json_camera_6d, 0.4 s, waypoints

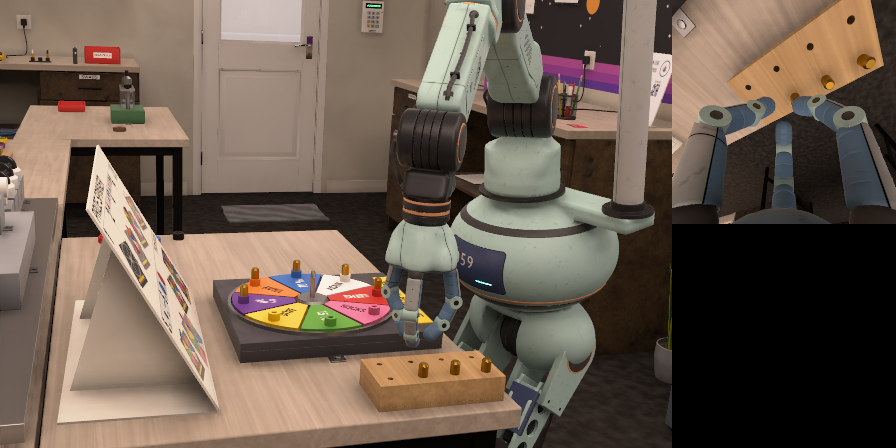R 104 139 1081, -5 96 26, 68 22 -69, 21, tips 0 -19 146, 16 9 147, -17 9 147. Base. Camera 500, 5 -97 -26
{"arm": {"position": [0.104, 0.139, 1.081], "rotation": [0.727, -0.140, 0.672, 0.685, 0.223, -0.694], "gripper": 0.021, "thumb": [0.000, -0.019, 0.146], "index": [0.016, 0.009, 0.147], "middle": [-0.017, 0.009, 0.147]}, "base": [0.000, 0.000, 0.000]}

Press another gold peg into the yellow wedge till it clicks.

{"arm": {"position": [0.116, 0.146, 1.071], "rotation": [0.727, -0.140, 0.672, 0.685, 0.221, -0.694], "gripper": 0.022, "thumb": [0.000, -0.019, 0.146], "index": [0.016, 0.009, 0.146], "middle": [-0.016, 0.009, 0.146]}, "base": [0.000, 0.000, 0.000]}
